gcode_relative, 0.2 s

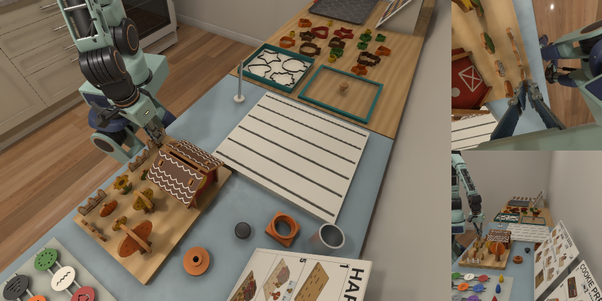R 202 -217 71, 7 19 -98, -93 38 1, 6. Base. Camera 512 -628 609, -12 60 -79, 98 21 0

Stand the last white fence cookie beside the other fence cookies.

G91 G1 X0.5 Y0.2 Z-2.8 A0.0 B0.0 C0.0 S7.0
